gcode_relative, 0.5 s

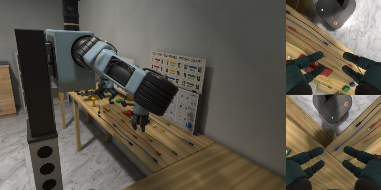R 273 -219 180, 0 0 -100, 64 76 0, 41, tips 19 -27 112, 19 29 115, -19 29 114, -19 -29 114. L 273 197 180, 1 0 -100, -65 76 0, 40, tips 19 27 112, 19 -29 114, -19 -29 114, -19 29 114. Base. Camera -126 -868 593, 50 81 -31, 86 -51 5

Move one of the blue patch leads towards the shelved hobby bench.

T1 G91 G1 X2.5 Y1.1 Z-0.5 A0.0 B0.0 C0.0 S20.3
T1 M100 (thumb) 0.0 7.5 -1.8
T1 M100 (index) 0.0 -6.2 -2.5
T1 M100 (middle) 0.0 -5.6 -2.5
T1 M100 (ring) 0.0 6.1 -2.5
T2 G91 G1 X2.5 Y1.1 Z-1.0 A0.0 B0.0 C0.0 S19.9
T2 M100 (thumb) 0.0 -7.1 -2.1
T2 M100 (index) 0.0 6.2 -2.6
T2 M100 (middle) 0.0 6.2 -2.6
T2 M100 (ring) 0.0 -6.7 -2.6
M100 (base) 91.3 49.4 3.3
